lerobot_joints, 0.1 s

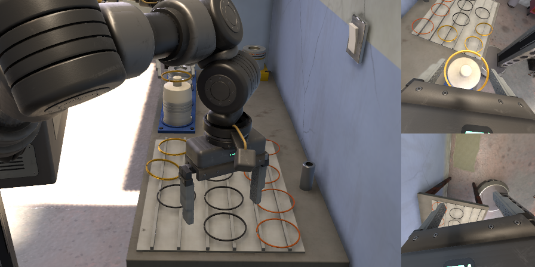R joints 149 51 -137 120 -77 31 -138, 418 -402 271, 0 0 -100, -97 -26 0, 110. L joints 122 70 -129 92 -61 52 -152, 461 428 181, -2 -71 -70, -100 3 0, 101. Torso joints 690. Base. Camera 270 -943 700, 17 86 -47, 98 -19 2
{"right_j1.pos": 149.5, "right_j2.pos": 51.4, "right_j3.pos": -136.9, "right_j4.pos": 120.1, "right_j5.pos": -77.2, "right_j6.pos": 30.6, "right_j7.pos": -137.7, "right_grip.pos": 100, "left_j1.pos": 121.8, "left_j2.pos": 70.5, "left_j3.pos": -129.0, "left_j4.pos": 91.7, "left_j5.pos": -61.4, "left_j6.pos": 52.2, "left_j7.pos": -152.1, "left_grip.pos": 91, "t1.pos": 689.6, "forward.pos": 0.0, "left.pos": 0.0, "turn_left.pos": 0.0}

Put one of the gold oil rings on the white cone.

{"right_j1.pos": 149.5, "right_j2.pos": 51.4, "right_j3.pos": -136.9, "right_j4.pos": 120.1, "right_j5.pos": -77.2, "right_j6.pos": 30.6, "right_j7.pos": -137.7, "right_grip.pos": 100, "left_j1.pos": 120.7, "left_j2.pos": 70.4, "left_j3.pos": -129.1, "left_j4.pos": 91.5, "left_j5.pos": -60.5, "left_j6.pos": 51.6, "left_j7.pos": -152.4, "left_grip.pos": 90, "t1.pos": 689.6, "forward.pos": 0.2, "left.pos": 0.0, "turn_left.pos": 0.0}
